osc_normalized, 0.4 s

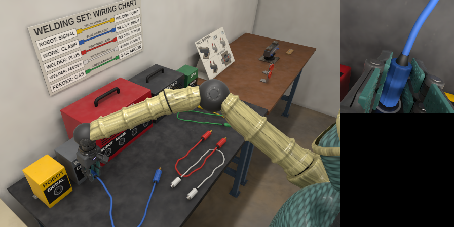R 874 175 69, 11 1 -99, -6 100 0, 26. Base. Camera 147 524 932, 52 -61 -60, -76 -64 0

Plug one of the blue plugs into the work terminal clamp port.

[0.036, -0.001, 0.002, 0.000, 0.005, 0.001, 0.99, 0.000, 0.000, 0.000]
